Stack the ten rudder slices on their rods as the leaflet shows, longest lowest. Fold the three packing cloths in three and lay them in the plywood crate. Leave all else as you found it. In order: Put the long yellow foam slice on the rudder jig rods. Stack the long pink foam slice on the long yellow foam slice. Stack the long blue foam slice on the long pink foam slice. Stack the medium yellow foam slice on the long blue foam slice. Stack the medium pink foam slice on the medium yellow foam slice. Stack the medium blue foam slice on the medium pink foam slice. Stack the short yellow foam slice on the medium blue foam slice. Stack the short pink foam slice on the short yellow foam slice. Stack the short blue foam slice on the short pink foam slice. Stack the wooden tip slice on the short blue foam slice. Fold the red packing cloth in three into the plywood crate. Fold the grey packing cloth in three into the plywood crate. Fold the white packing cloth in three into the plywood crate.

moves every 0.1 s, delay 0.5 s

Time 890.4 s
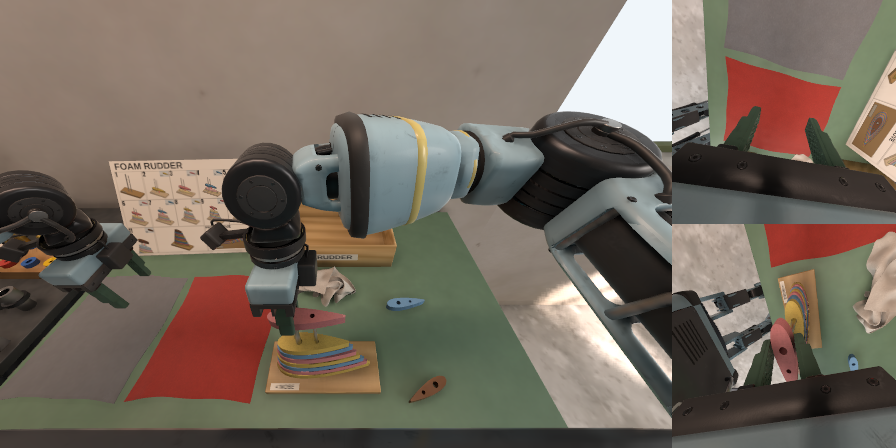C543 R482587288500598480500520598027e559532303 L399603309500600500501500600059e357540245 E500543

R500508499
R500509498
R500510499
R500512499
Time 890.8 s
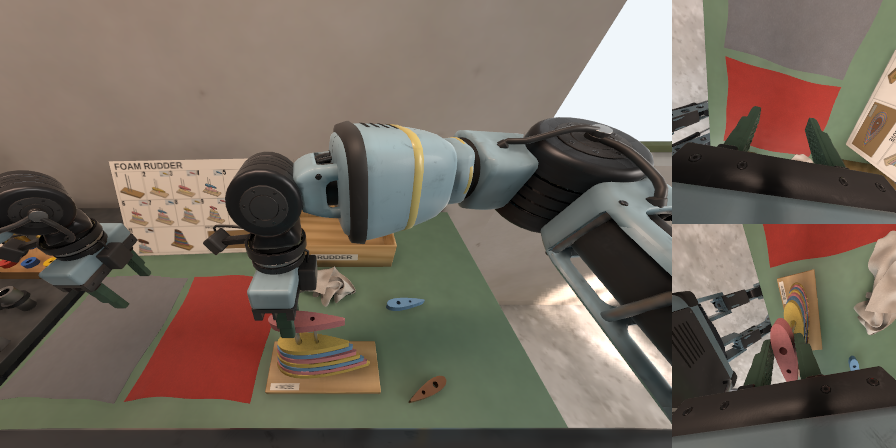C543 R482589288500598480500520598027e559534304 L399603309500600500501500600059e357540245 E500543

R500515499
R500518500
R500519500
R501518501
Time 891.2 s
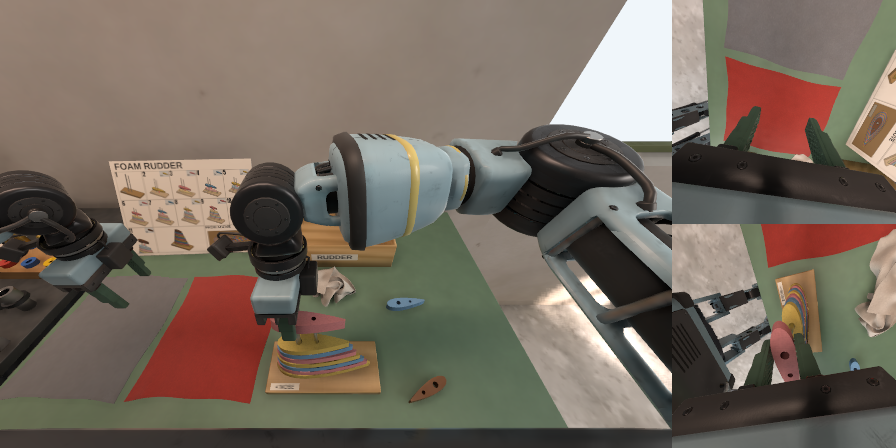C543 R482593288500598480500520598028e558536304 L399603309500600500501500600059e357540245 E500543

R501513502
R501509503499500500507
hold
R501507503
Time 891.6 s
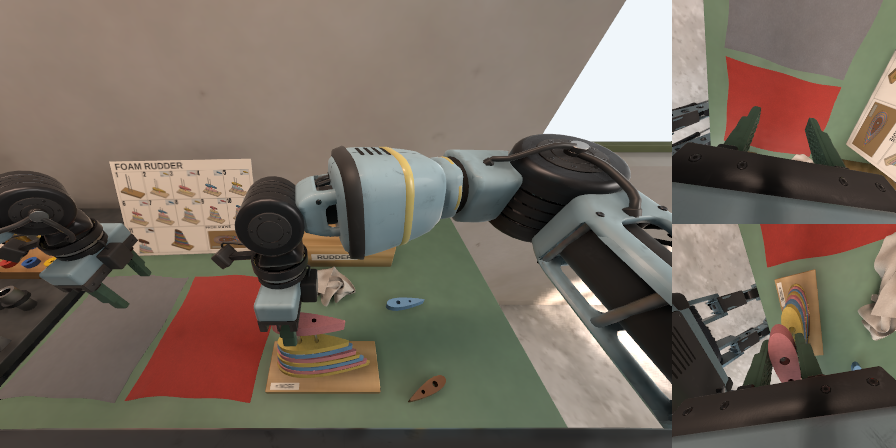C543 R481597288500598481500519598029e558539305 L399603309500600500501500600059e356540245 E500543

hold
hold
R501506503500501499524
hold
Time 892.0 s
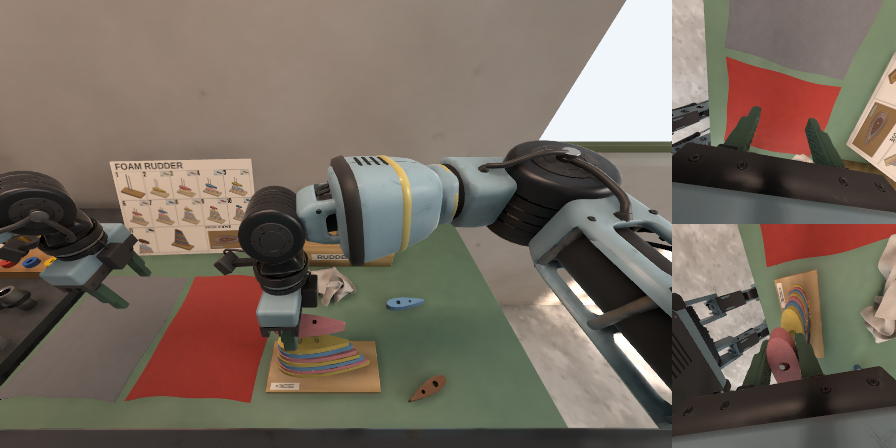C543 R481599288499598480499520598030e558540305 L399603309500600500501500600059e356540245 E500543

hold
hold
hold
hold
hold
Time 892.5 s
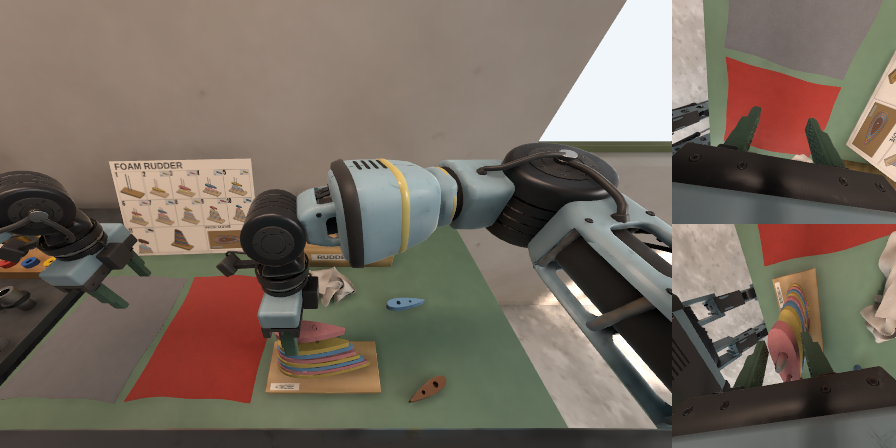C543 R482601288500598480500520598054e558541304 L399603309500600500501500600059e357540244 E500543

R505495501500500500495
R512488502e513490499
R523482504e524488499
R532480506e533489498
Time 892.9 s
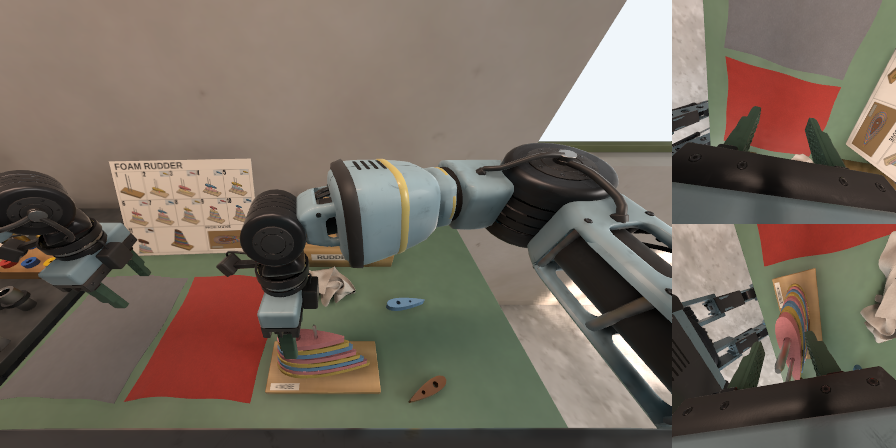C543 R482601288500598480500520598054e558541304 L399603309500600500501500600059e357540245 E500543

R540487509e541494496
R545494512e545497493
R546505515500499500500e545503492
R543514518501499500500
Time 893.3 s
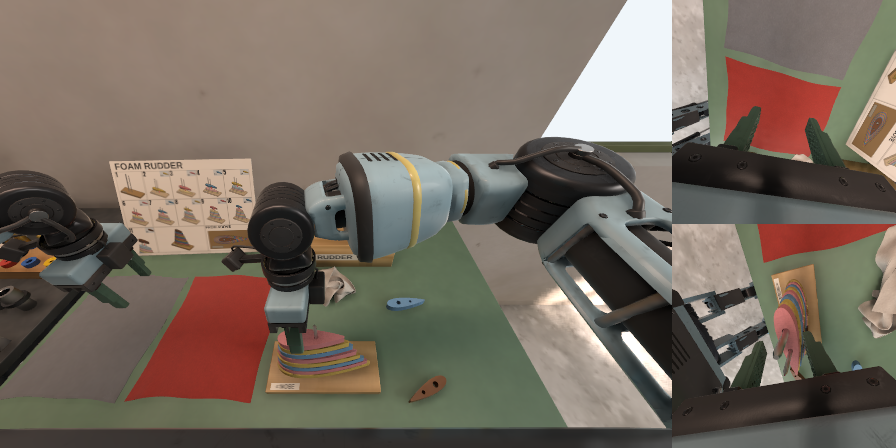C543 R487596289500598481500519598049e564537304 L399603309500600500501500600059e357540245 E500543

R537521522503498500500
R532527524504497500500
R528533525505497500500
R527535526505498500500
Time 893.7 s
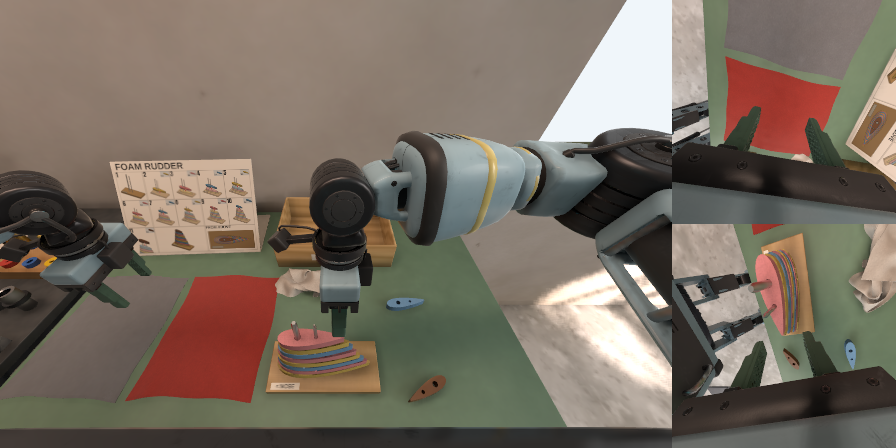C543 R505593294500598481500519598049e582536302 L399603309500600500501500600059e356540245 E500543

R526535526505498500500e518513492
R526534525505497500500
R525534525505497500500
R525534525505497500500
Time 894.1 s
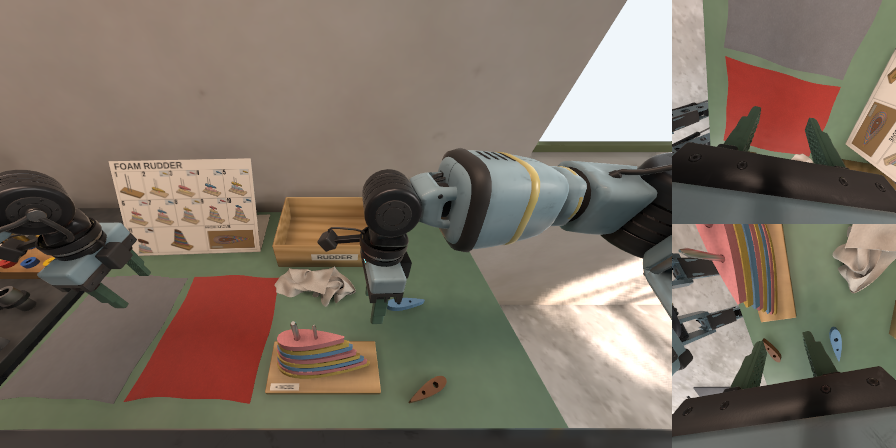C543 R520604304500599486496514599049e595543298 L399602309500600500501500600059e356540245 E500543

R523531524505498501500
R520528521505498501500
R515520515504498500500
R510513510
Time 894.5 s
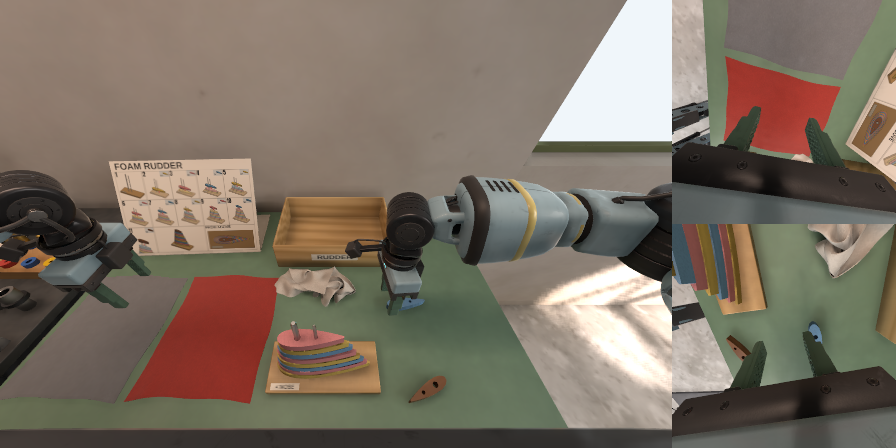C543 R531620315500600493492507599049e602549295 L399603309500600500501500600059e357540245 E500543

R505506505501500500500
hold
hold
hold
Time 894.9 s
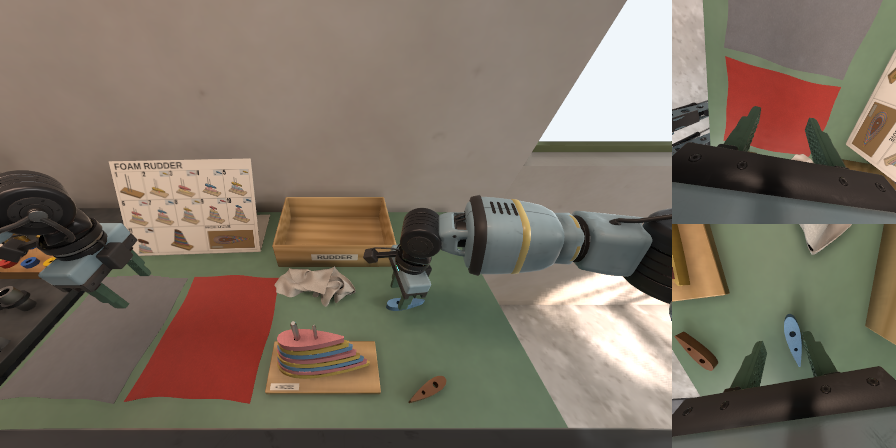C543 R540631324500600499489501599049e606555292 L399603309500600500501500600059e356540245 E500543

R500504500
R500510501e497501501
R501517501500501500500
R501520502
R501524500
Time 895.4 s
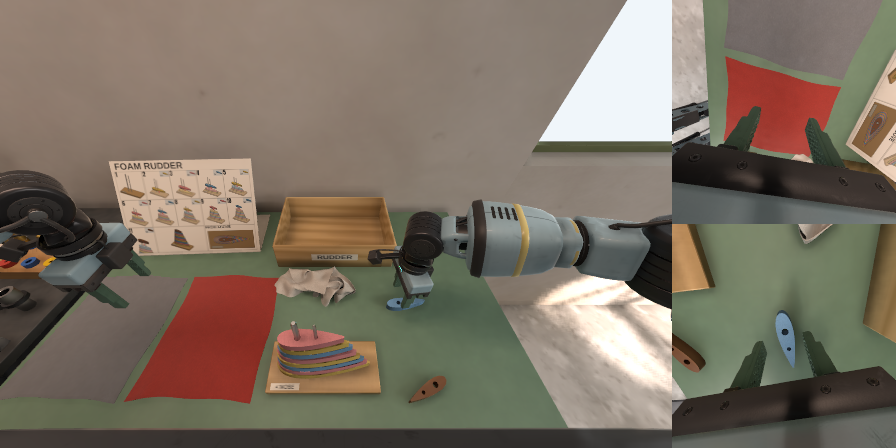C543 R541633325500600500489500599049e607556291 L399603309500600500501500600059e357540245 E500543

R500521501
R500516500
R500510500
R500505500
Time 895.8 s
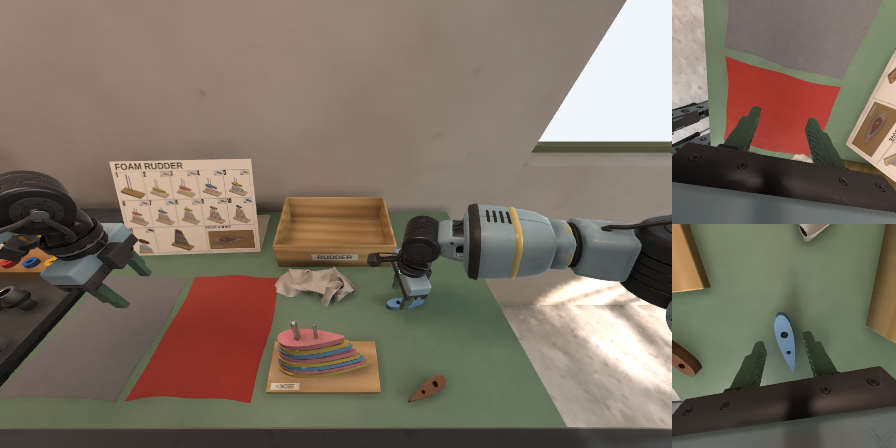C543 R542638326500600500490500599049e606558292 L399603309500600500501500600059e357540245 E500543

hold
hold
R500500500500500500476
hold
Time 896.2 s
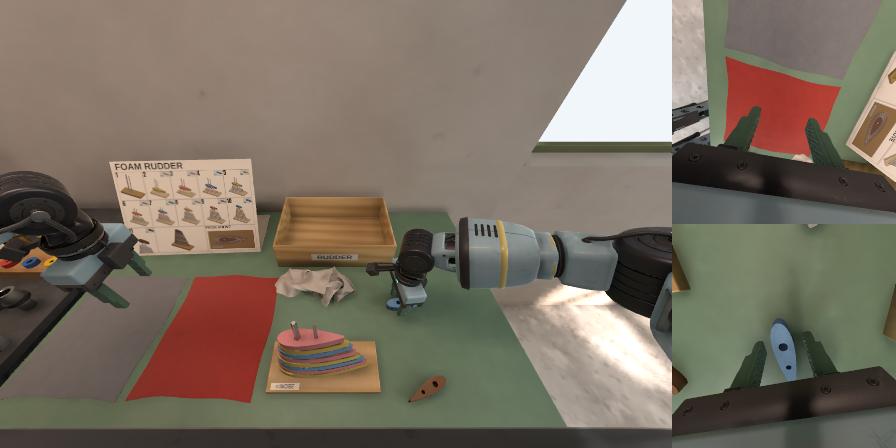C543 R542646326500600500490500599049e604562292 L399603309500600500501500600059e357540245 E500543

hold
hold
hold
hold
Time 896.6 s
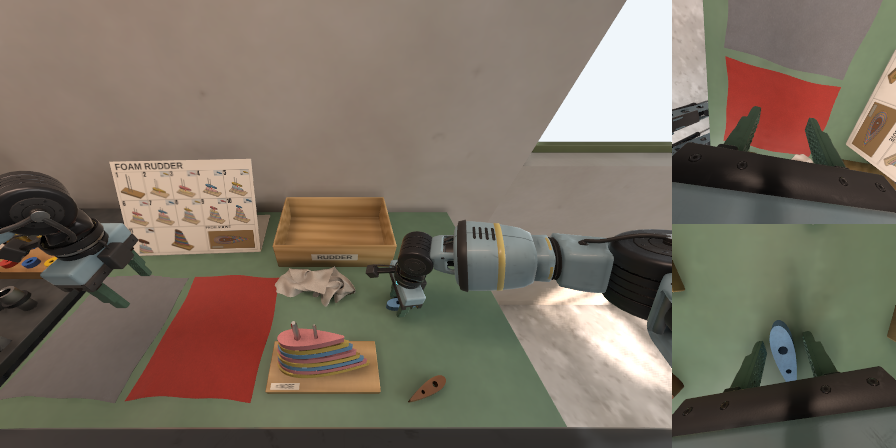C543 R542647326500600500490500599046e604563292 L399603309500600500501500600059e357540245 E500543

R500492500
R499481500
R497468498500501500500
R494460494e504478501
R487456488500501500500e500476503
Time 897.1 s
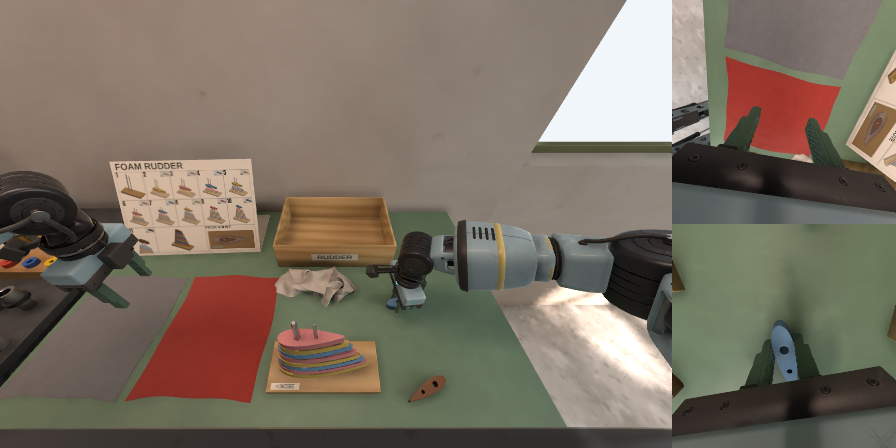C543 R542647326500600500490500599025e604563292 L399603309500600500501500600059e357540245 E500543

R481456483500502500500e496478505
R477458480e492480506
R476458479499502499500e489480507
R475457479499502500500e486478507
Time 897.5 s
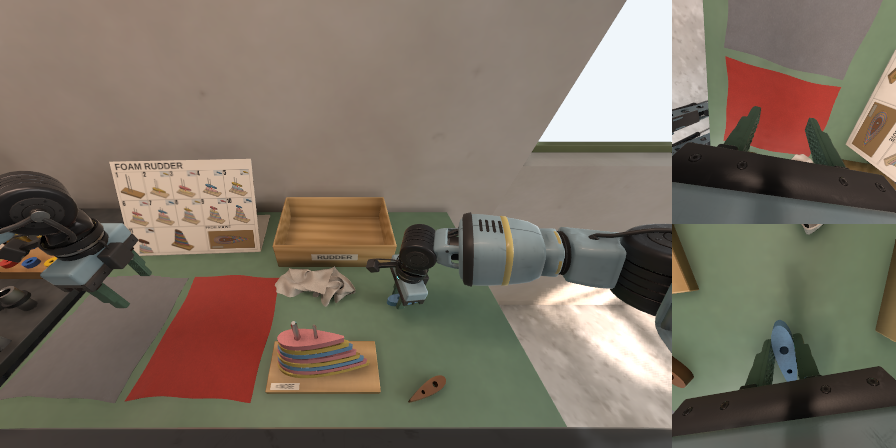C543 R541637325500600500490500600025e606556292 L399603309500600500501500600059e357540245 E500543

R476459479499502500500
R476458479500502500500
R475459479500502500500
R473461479500502500500
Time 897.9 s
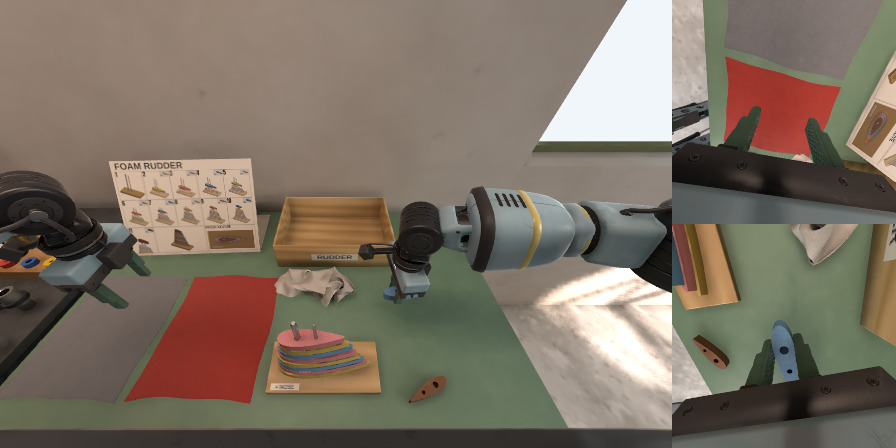C543 R532618317500600500493499600025e603547294 L399603309500600500501500600059e357540245 E500543

R469464478499502499500
R464470478499502499500e465476508
R459478478
R455488479500501500500
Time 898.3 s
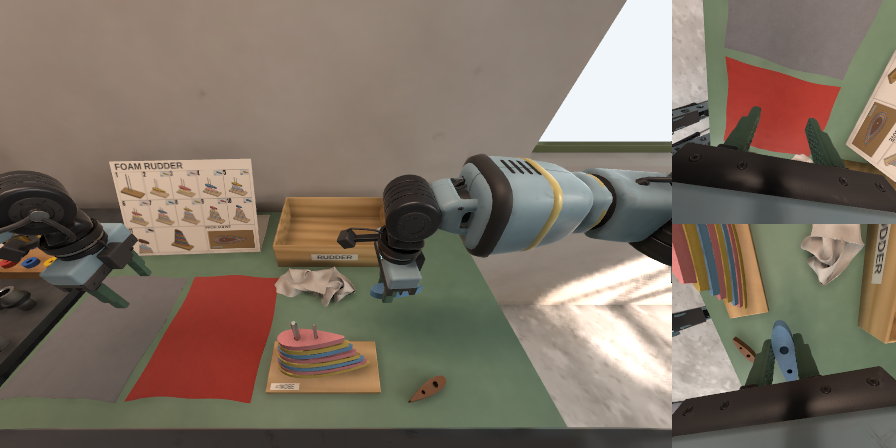C543 R522600308500600500496500600025e597538297 L399603309500600500501500600059e357540245 E500543

R453496480
R454500482
R460502485
R474506490e474499500
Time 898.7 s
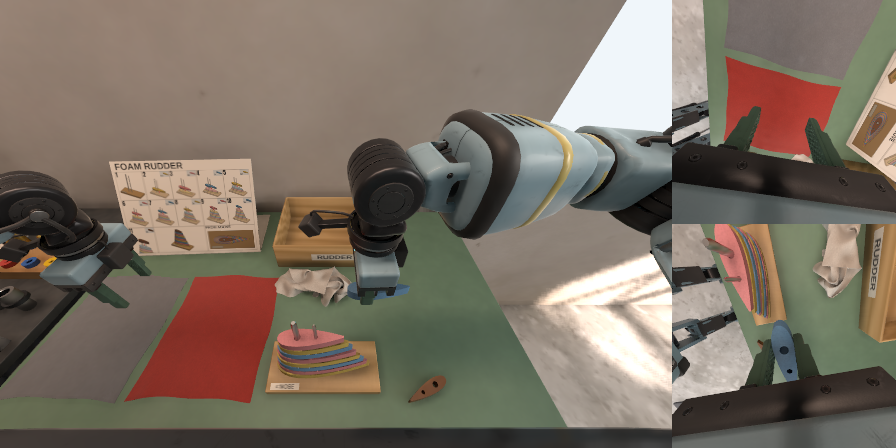C543 R507585299500600500499500600025e582528300 L399603309500600500501500600059e357540245 E500543

R488509495
R497506499
R500502500
hold
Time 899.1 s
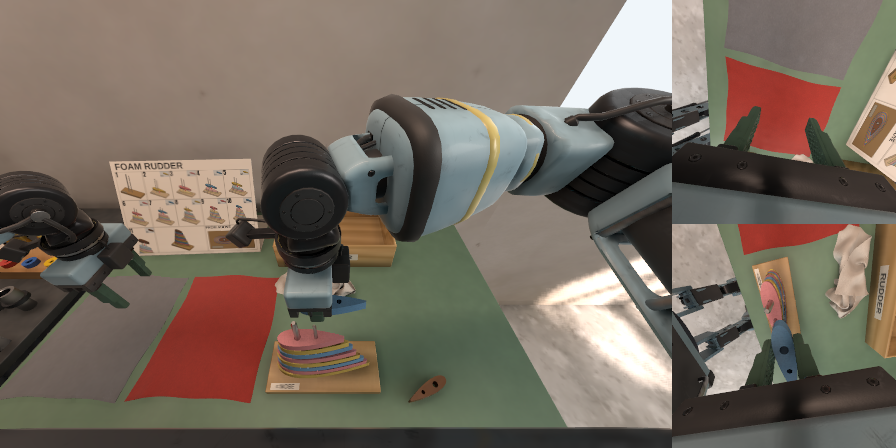C543 R488584291501600500499500600025e561527302 L399603309500600500501500600059e357540245 E500543

hold
R500501500
R499503500
R499504500
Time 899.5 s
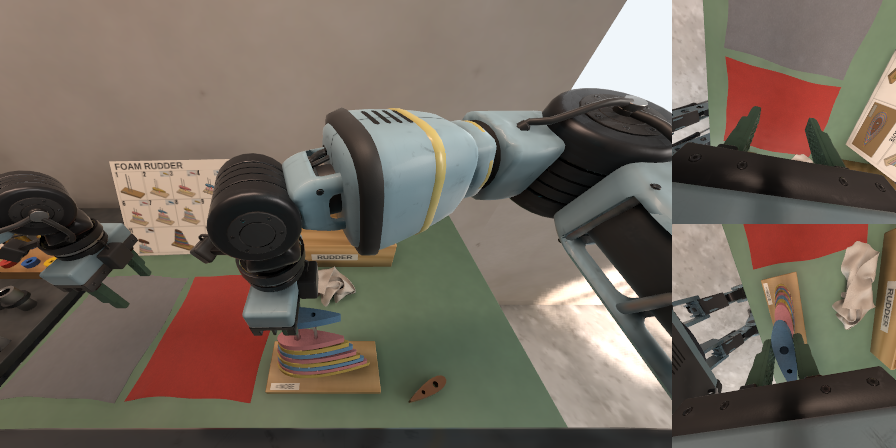C543 R482586289500600500499500600025e558527302 L399603309500600500501500600059e357540245 E500543

R500505500
R500506500
R500507500
R500507500
R500507500
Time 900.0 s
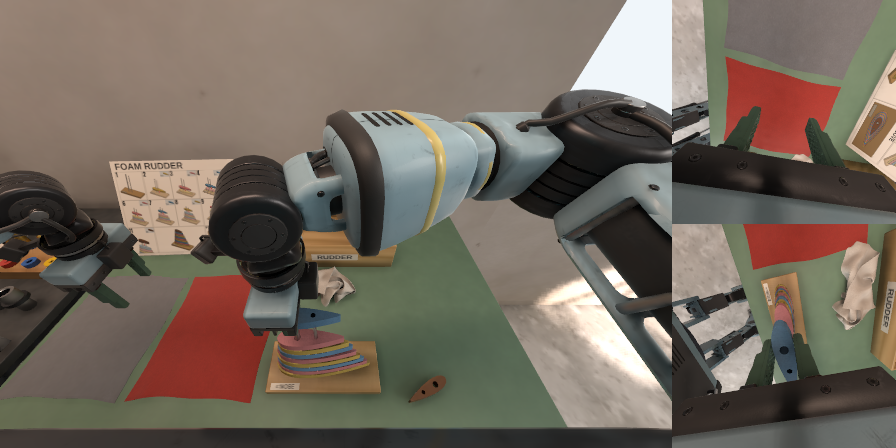C543 R482587289500600500499500600025e558528302 L399603309500600500501500600059e357540245 E500543

R500507500
R500508500
R500510499
R500511499
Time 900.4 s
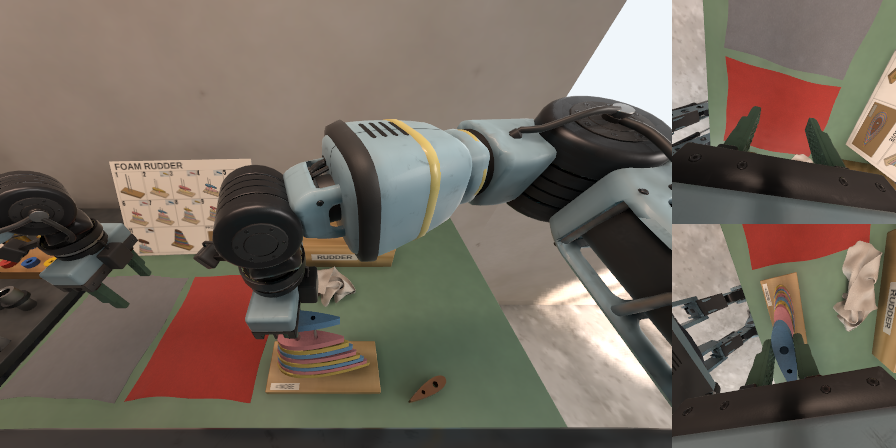C543 R482590289500600500499500600025e558529303 L399603309500600500501500600059e357540245 E500543

R500513500
R500515500
R500513500
R500510500
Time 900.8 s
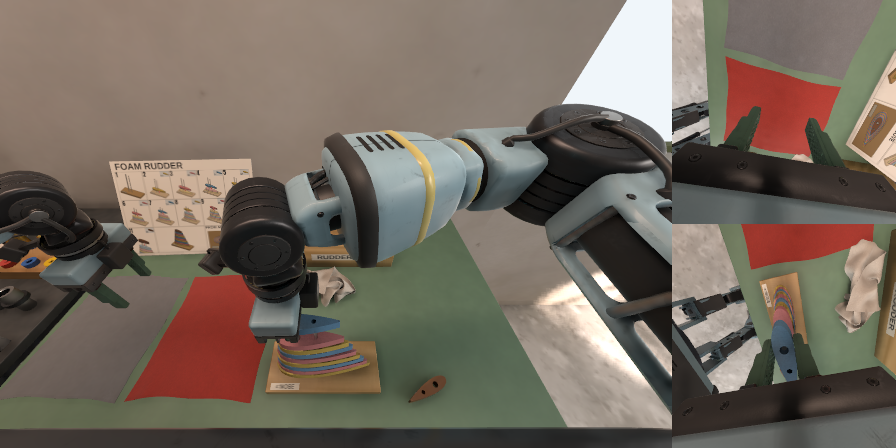C543 R482593289500600500499500600025e557531303 L399603309500600500501500600059e357540245 E500543

R500507500
R500505500
hold
hold
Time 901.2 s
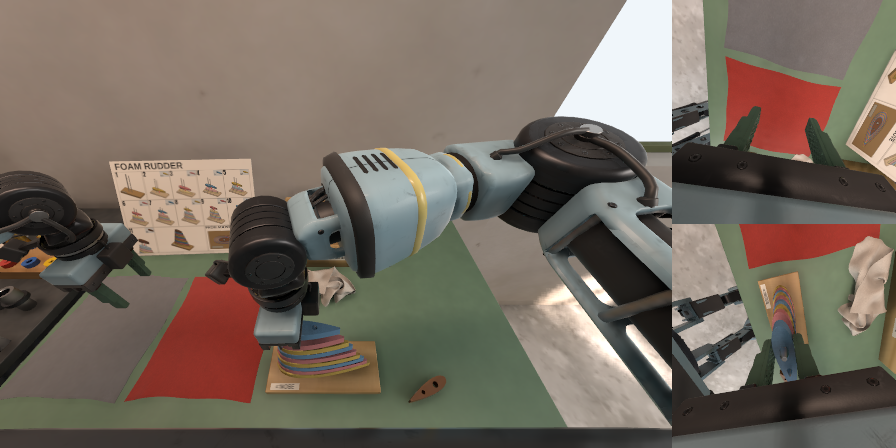C543 R482599289500600500499500600025e557535304 L399603309500600500501500600059e357540245 E500543

hold
R500500500500500500521
hold
hold
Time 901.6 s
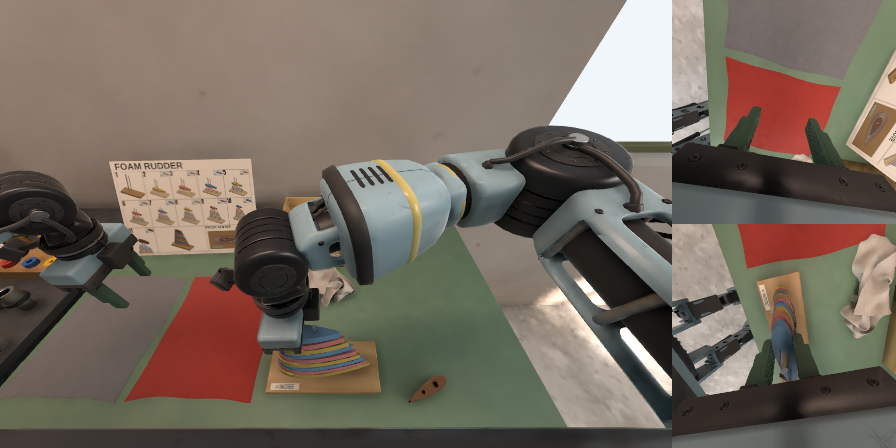C543 R482602289500600500499500600025e557536304 L399603309500600500501500600059e357540245 E500543

hold
hold
hold
R506494500
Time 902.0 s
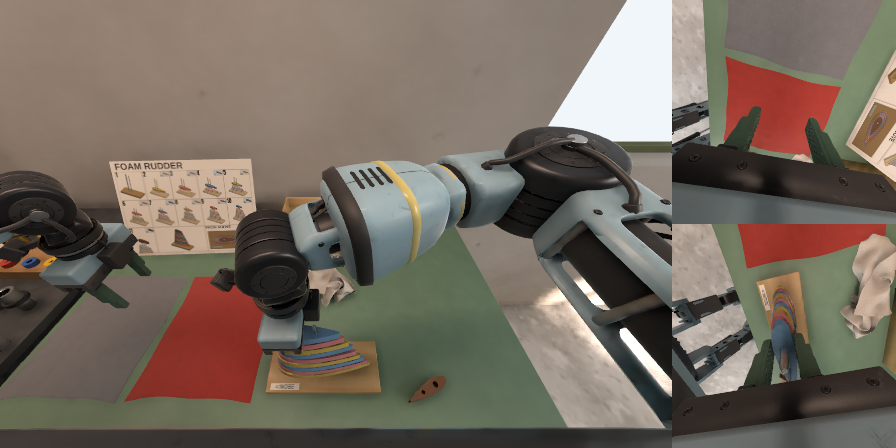C543 R482602289500600500499500600042e557536304 L399603309500600500501500600059e357540245 E500543

R514487500
R526482501e527486498
R537482502e539487497
R546487504500502500500e547491494
R550496505500506500500
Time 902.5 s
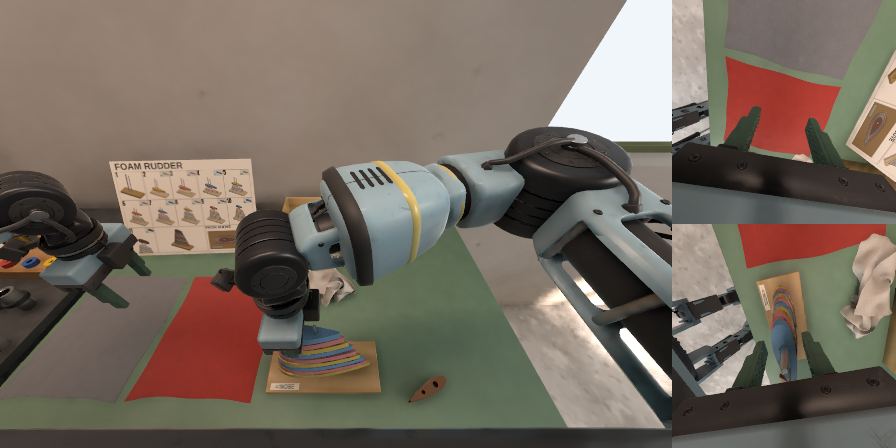C543 R483601289500600500499500600046e558536304 L399603309500600500501500600059e357540245 E500543

R543502506500511500500
R534507506499516500500
R525507505499518499500
R520508505500519499500
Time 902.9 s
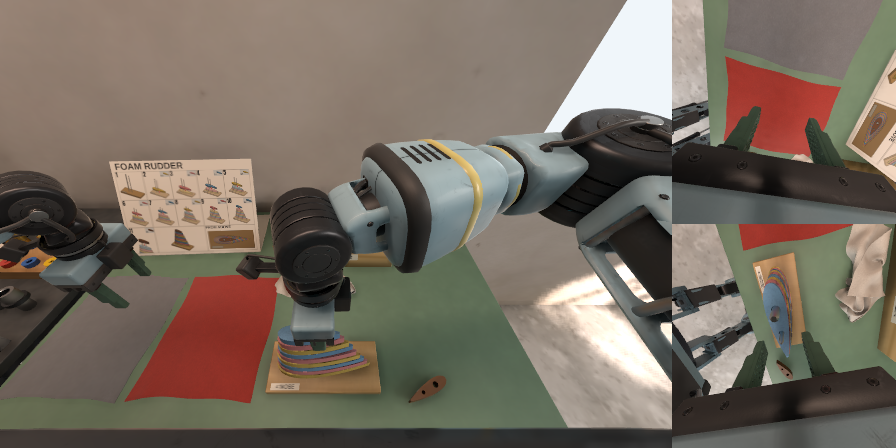C543 R498594289500600500500500600046e573531303 L399603309500600500501500600059e357540245 E500543

R518508505500519499500
R516508504500519500500
R515508504500518500500e514501494
R514509504500518500500
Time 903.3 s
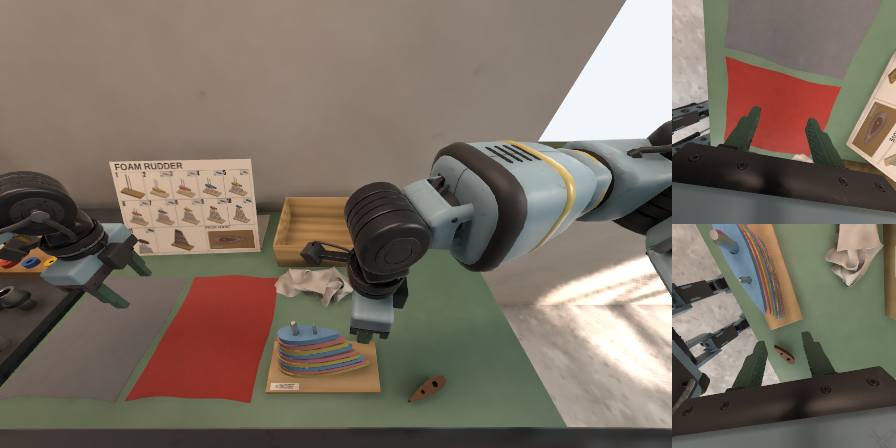C543 R513596292500600500521500598046e590533299 L399603309500600500501500600059e356540245 E500543

R514508504500519500500
R514508504500519500500
R514508504500519500500
R513509504500518499500
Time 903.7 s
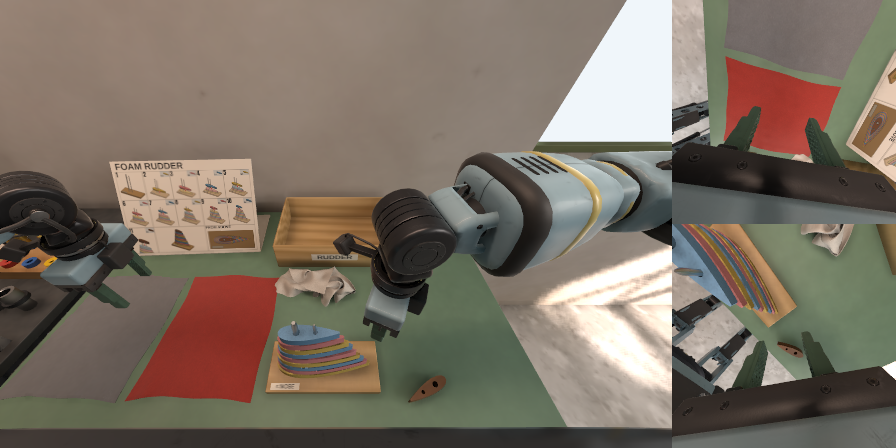C543 R521599294500600500548500588046e597534296 L399603309500600500501500600059e356540245 E500543

R513509503500518499500
R513508503500518500500
R513508502500518500500e512502493
R512509501500519500500e511502493
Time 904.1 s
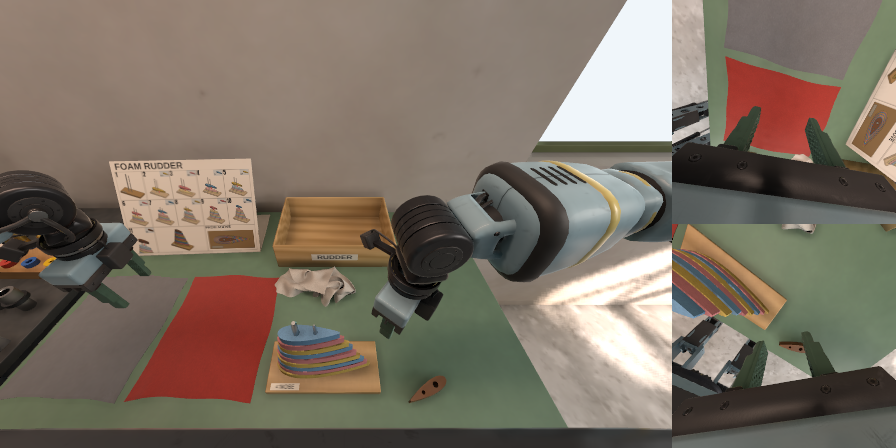C543 R527603296499600500570500571046e603536293 L399603309500600500501500600059e357540245 E500543

R511509501500519500500e509504494
R512509500500518500500
R512510499500518500500
R511508500500519500500
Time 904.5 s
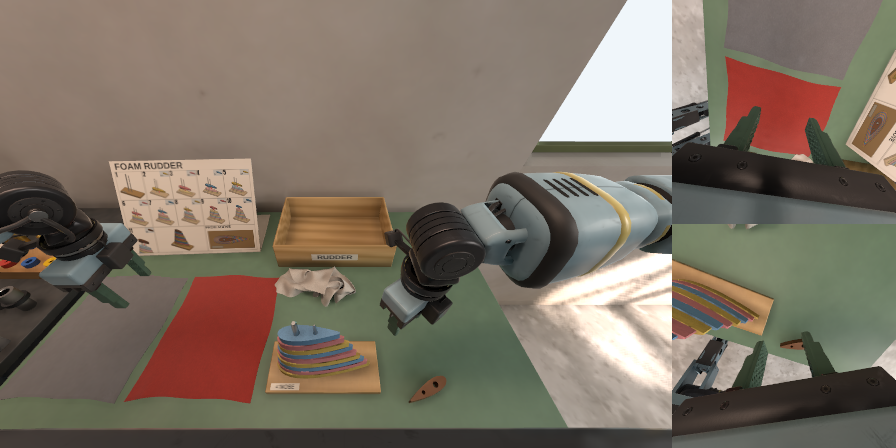C543 R532607297500600500587500549046e608538291 L399603309500600500501500600059e357540245 E500543

R510509498500519500500
R510510497500518500500
R510510497500518500500
R509510497500518499500
